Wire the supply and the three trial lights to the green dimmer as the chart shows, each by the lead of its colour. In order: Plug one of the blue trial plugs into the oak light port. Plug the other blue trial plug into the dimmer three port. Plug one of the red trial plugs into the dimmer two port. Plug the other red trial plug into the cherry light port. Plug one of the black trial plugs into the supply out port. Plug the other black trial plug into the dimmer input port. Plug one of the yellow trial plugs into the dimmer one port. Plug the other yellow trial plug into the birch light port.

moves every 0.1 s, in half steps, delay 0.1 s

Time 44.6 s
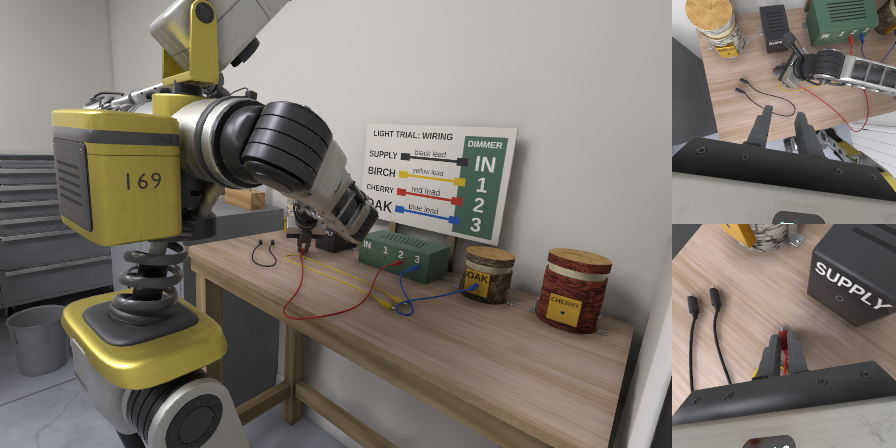C513 R480588530491582557599500515011e511539431 L445519504546586521541500409033e352497497

R501466498
R504442495
R512430489500502500500
R538444467500508500500
R566466443500512500500
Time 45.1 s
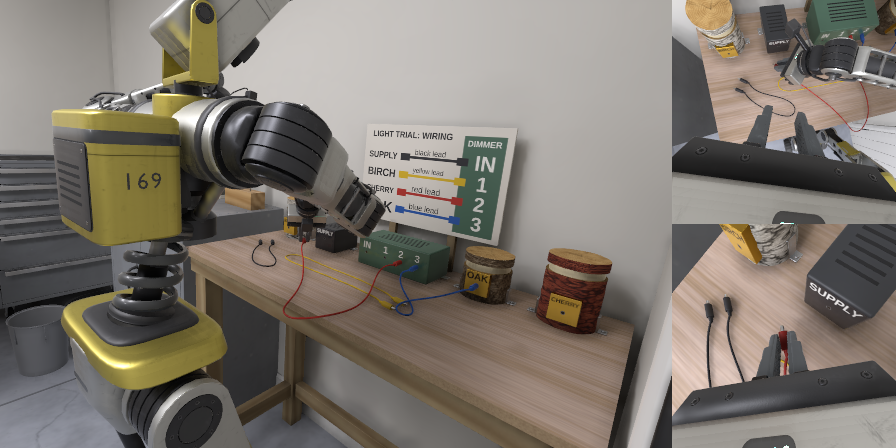C513 R482575528492582557599500513011e518535430 L445519505546586521541500409033e352497497

R584486427500516500500
R589498421499518502500
R589502418499518502500
R592502418498518499500
R592502418498518499500
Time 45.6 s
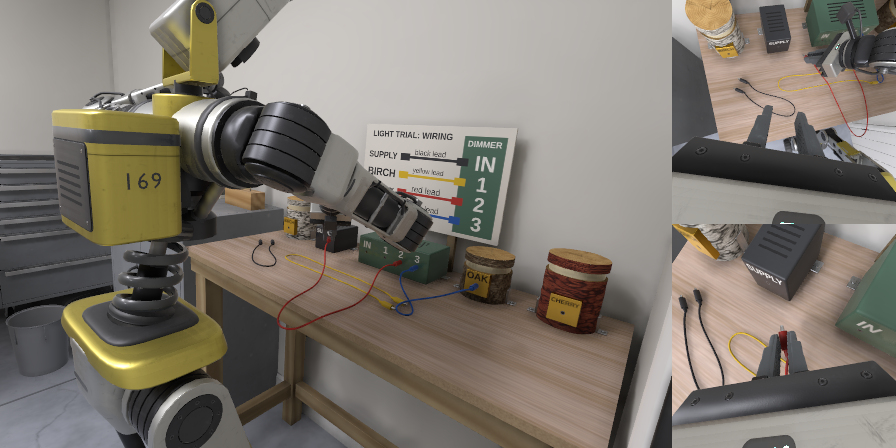C513 R504572508501581558600500498011e539538410 L445519505546586521541500409033e352498497

R591504419499518502500
R592504418499518502500
R592502418498518499500
R589500418498518499500
R589502418500516500500
